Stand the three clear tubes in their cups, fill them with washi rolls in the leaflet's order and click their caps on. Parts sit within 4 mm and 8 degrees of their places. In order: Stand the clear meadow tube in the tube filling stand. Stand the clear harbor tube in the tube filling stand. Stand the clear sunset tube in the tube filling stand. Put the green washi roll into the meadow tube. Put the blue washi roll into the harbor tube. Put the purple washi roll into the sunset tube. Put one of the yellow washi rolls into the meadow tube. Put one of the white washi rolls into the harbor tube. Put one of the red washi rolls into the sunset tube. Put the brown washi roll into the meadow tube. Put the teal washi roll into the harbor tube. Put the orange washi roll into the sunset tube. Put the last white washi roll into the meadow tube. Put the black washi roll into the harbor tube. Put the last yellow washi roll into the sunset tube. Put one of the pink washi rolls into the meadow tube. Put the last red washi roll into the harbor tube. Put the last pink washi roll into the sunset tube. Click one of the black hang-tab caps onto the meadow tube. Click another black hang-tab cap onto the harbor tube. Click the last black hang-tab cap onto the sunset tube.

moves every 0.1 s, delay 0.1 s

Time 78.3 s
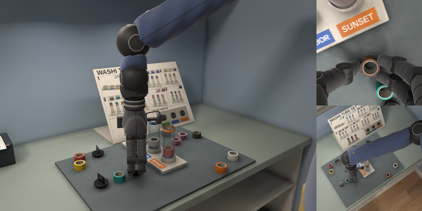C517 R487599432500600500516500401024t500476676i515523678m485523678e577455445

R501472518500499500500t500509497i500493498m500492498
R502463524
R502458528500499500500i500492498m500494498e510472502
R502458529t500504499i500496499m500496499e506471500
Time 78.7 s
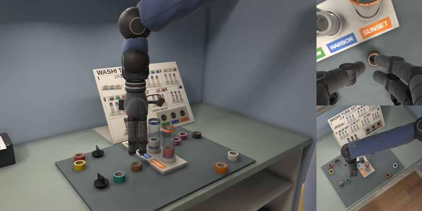C517 R487585442499600500517500401010t500484673i515517676m485516676e582445446

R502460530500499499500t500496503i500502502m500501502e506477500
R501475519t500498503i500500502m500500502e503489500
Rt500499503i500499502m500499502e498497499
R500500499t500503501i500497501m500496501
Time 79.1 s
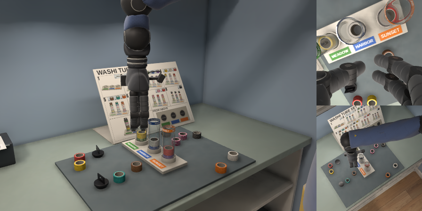C517 R487574451500600500518500402011t500482676i515516678m485516678e583437446

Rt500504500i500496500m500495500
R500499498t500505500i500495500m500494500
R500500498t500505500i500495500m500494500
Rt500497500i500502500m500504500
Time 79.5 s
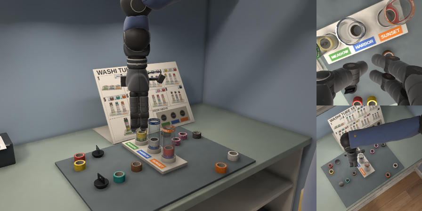C517 R488575450500600500518500402002t500487677i515512678m485510679e583437446

R499500495500502500500t500487500i500512500m500514500
R499503489500504500500t500480500i500520500m500522500
R499510484500507500500m500517500
R499518481500510500500
